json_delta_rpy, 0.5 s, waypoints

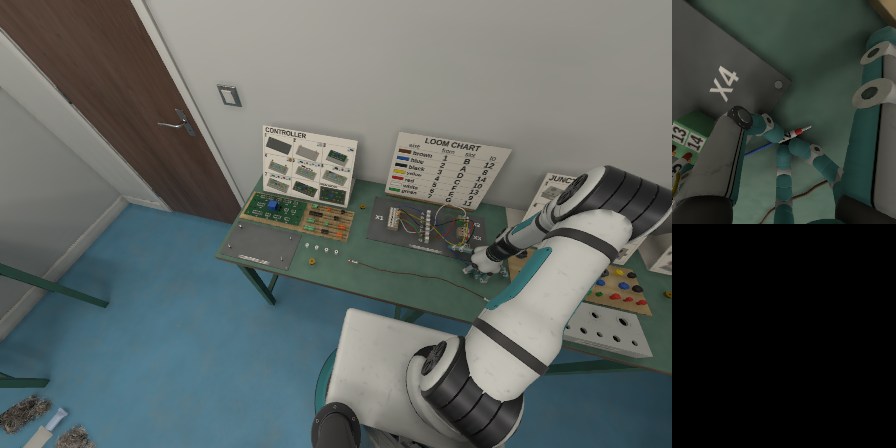R 519 -228 851, 5 1 -100, -95 32 -4, 11, tips 0 -14 133, 112 -36 130, 8 11 132, -8 11 132, -113 -37 129. Base. Camera 11 203 1760, 53 14 -83, 25 -97 0

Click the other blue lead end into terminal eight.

{"arm": {"position": {"x": -1.6, "y": -2.6, "z": 0.1}, "rotation": {"roll": -0.2, "pitch": 0.1, "yaw": 0.0}, "grip": 0.08, "thumb": {"thumb_x": 0.0, "thumb_y": 0.4, "thumb_z": -0.5}, "index": {"index_x": 0.2, "index_y": -0.8, "index_z": -0.4}, "middle": {"middle_x": 0.1, "middle_y": 0.3, "middle_z": 0.0}, "ring": {"ring_x": -0.2, "ring_y": 0.4, "ring_z": 0.0}, "little": {"little_x": -0.6, "little_y": 0.9, "little_z": -0.5}}, "base": {"forward": -0.1, "left": -0.1, "turn_left": 0.0}}
